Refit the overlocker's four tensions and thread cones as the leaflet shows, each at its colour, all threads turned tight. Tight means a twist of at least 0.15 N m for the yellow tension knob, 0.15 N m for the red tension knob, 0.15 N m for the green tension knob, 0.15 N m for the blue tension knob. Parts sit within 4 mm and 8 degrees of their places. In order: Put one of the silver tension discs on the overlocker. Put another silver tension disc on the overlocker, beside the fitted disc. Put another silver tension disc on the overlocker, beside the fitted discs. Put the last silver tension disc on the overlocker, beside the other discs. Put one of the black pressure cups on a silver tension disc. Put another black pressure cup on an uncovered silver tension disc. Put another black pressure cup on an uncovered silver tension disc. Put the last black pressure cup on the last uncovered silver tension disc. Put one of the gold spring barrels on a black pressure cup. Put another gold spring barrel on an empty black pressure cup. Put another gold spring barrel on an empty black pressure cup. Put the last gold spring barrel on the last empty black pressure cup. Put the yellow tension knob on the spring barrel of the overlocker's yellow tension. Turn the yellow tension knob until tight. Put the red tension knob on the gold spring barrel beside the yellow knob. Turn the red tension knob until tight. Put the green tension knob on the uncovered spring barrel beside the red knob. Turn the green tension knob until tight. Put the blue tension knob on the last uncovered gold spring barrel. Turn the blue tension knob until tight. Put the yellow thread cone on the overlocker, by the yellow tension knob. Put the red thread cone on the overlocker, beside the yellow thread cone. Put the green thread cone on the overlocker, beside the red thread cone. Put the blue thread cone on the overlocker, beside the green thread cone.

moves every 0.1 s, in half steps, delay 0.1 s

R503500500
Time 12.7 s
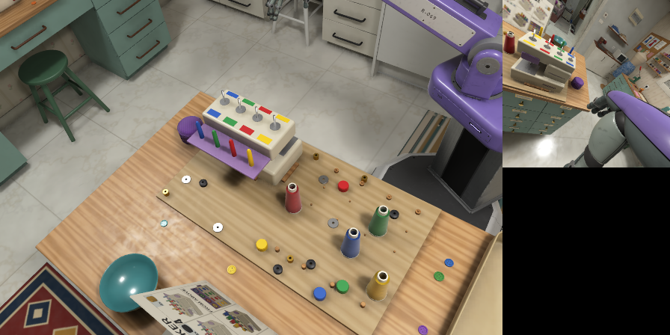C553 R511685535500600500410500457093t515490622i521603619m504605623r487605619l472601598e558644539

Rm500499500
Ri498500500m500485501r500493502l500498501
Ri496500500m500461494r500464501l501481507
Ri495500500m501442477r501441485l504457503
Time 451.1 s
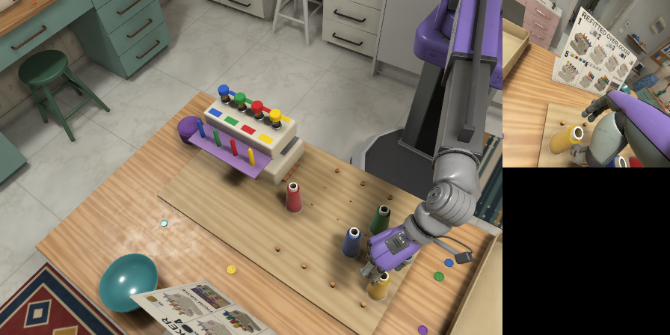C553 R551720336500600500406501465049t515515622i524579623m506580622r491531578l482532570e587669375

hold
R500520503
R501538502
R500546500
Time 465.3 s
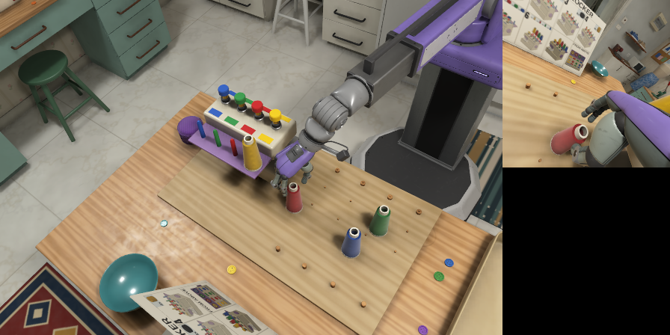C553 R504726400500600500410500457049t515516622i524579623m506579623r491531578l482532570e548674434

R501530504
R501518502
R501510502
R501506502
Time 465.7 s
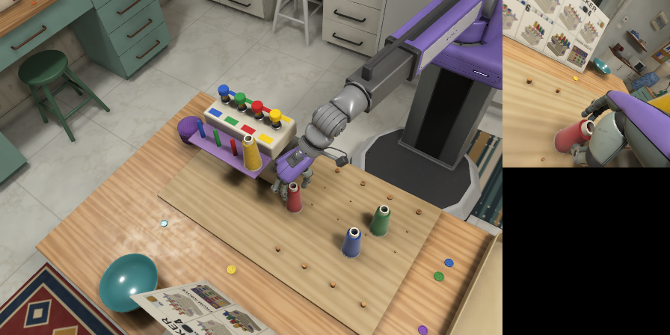C553 R504731400500600500409500457049t515516622i524579623m506579623r491531578l482532570e548678434

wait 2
Rt500504500i500499500m500497500
Rt500505500i500497500m500496500
Rt500505500m500496500
Ri500496500m500496500
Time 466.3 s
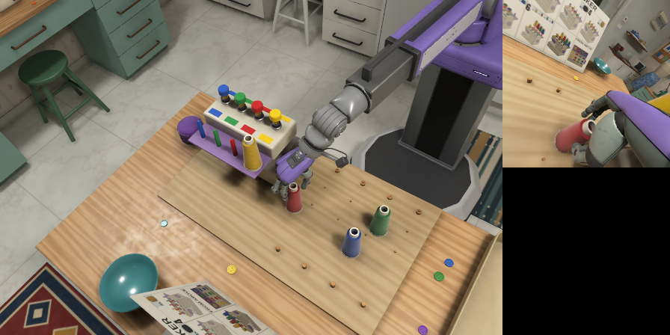C553 R504731400500600500409500458043t515519622i524578623m506576623r491531578l482532570e548678434

Rt500503500i500494500m500496500
Rt500503500i500493500m500496500
Rt500503500i500493500m500496500
Rt500504500i500493500m500496500
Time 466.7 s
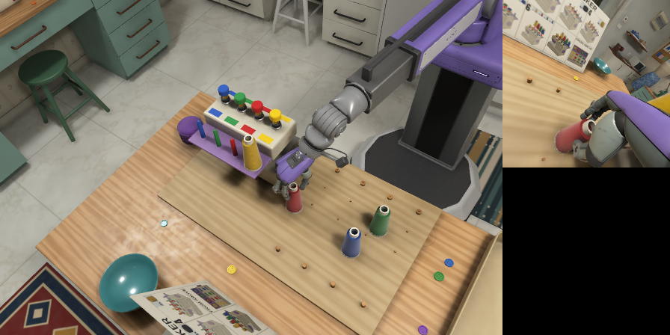C553 R504731400500600500409500458034t515522622i524571623m506572622r491531578l482532570e548678434

Rt500504500i500493500m500496500
Rt500501500i500497500m501500500
Rt501509498i499494499m500497499r500499498l501500499
Rt502518494i498491497m500493497r500499496l501499496
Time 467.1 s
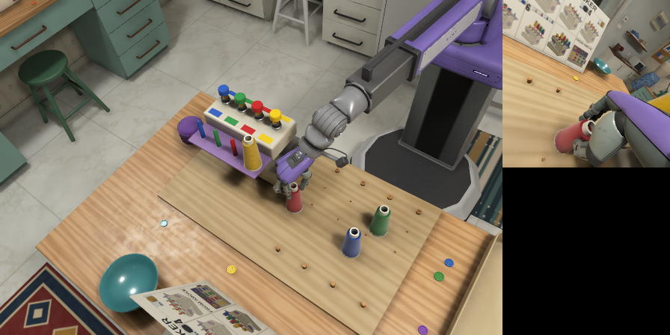C553 R504731400500600500409500458031t515523622i524567624m506570623r491531578l482532570e548678434

Rt502524492i498488497m499489496l502499496
Ri498487497r500499496l502499496
Ri498486497m500489497r500499496l502500496
Rr500499496l501499496
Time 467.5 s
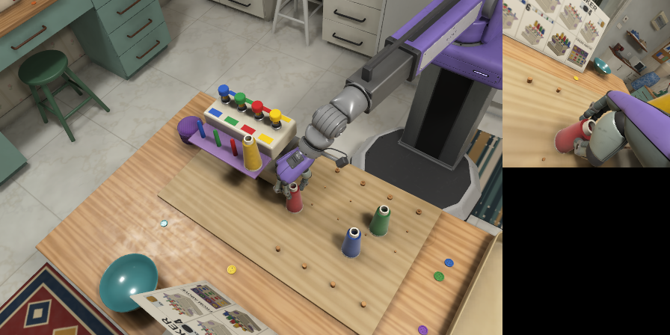C553 R504731400500600500409500458028t515525622i524567623m506569622r492530575l483531565e548678434

Rr500499496l501499496
Rt503523492r500499496l500499496
hold
Rr500499496
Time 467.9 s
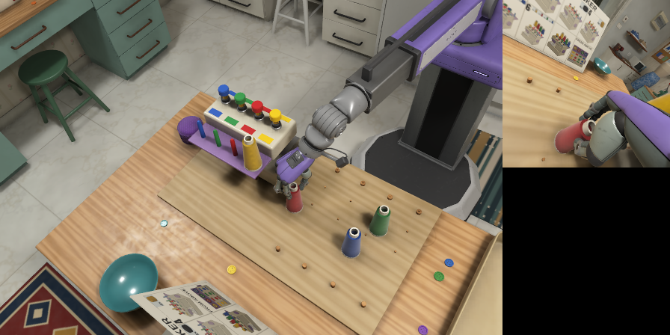C553 R504731400500600500409500458028t515525622i524566623m506568623r492529570l484530560e548678434

Rr500499496l500501498
hold
Rr500500496
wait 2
R501490502
R501478502
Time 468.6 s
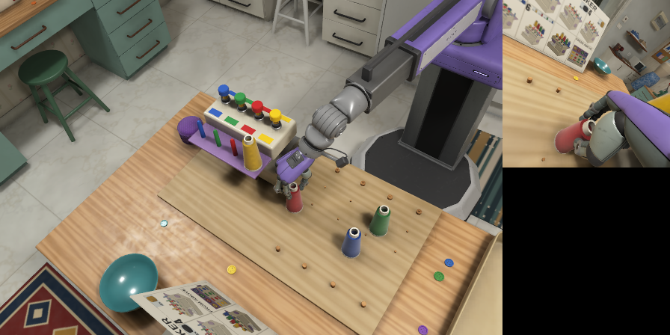C553 R504730400500600500409500458028t515525622i524567623m506569623r492528566l483531557e548678434

R500458503t504523492m499489496r500500497l501500500
R500442503
R500420507
R500406510
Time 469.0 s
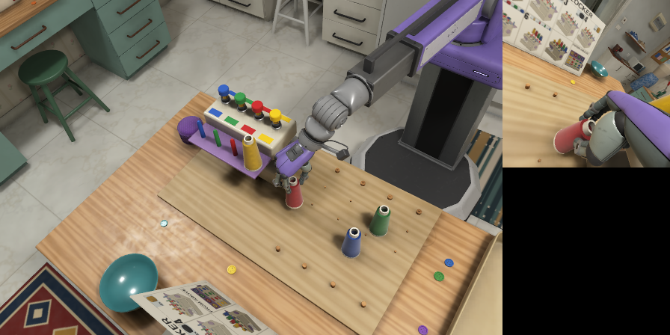C553 R504719400500600500409500458028t516525622i524567623m506568623r492528565l484531556e549668435

R497394520
R496392525500498500500
R492390533
R488392537
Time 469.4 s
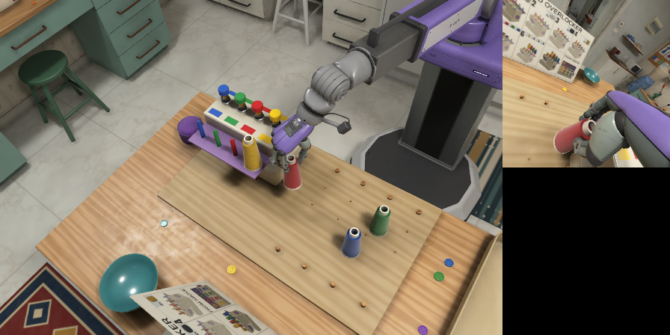C553 R503698404500600500410500457028t516525622i524567623m506568623r492528565l484531556e548650439

R482396543
R478398544
R469402548
R458406551
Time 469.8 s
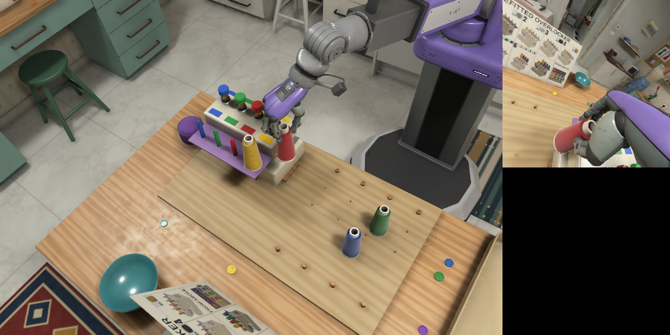C553 R500680412500600500410500457028t516525622i524567623m506568623r492528565l484531556e546637444

R447414552
R434424549
R416442538t502523492r500501498l500500501
R404464525
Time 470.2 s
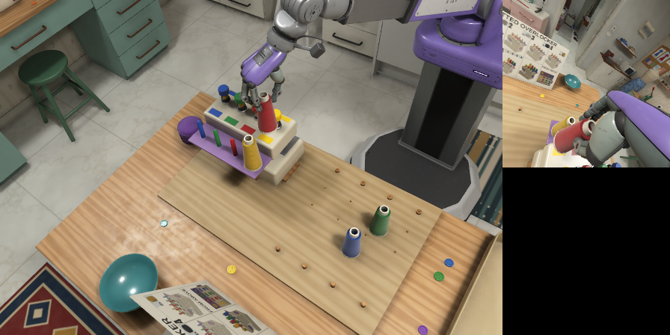C553 R486662422500600500410500457028t516525622i524567623m505568623r492528564l484531556e532619453

R403492510
R413520500
R436546495
R460558497
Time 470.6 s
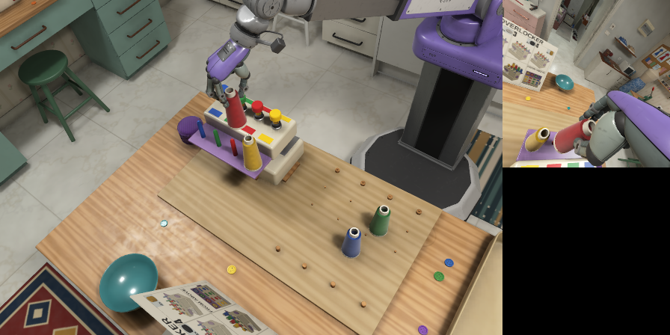C553 R468664422501600500410501457028t515525622i524567623m505568623r492529564l483531556e515620452

R484554499
R497540502
R501524502
R501512502
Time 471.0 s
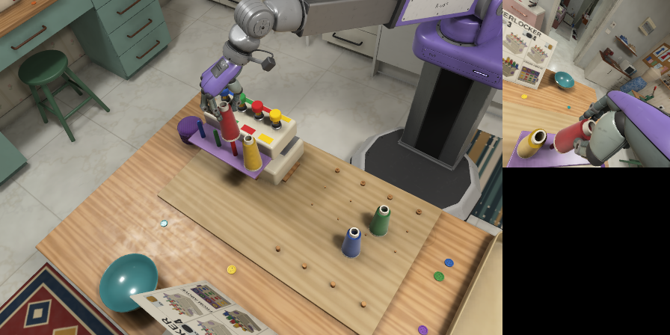C553 R466673422500600500410500457028t515525622i524567623m505568623r492529564l483531556e513628452

hold
R504502502
hold
hold
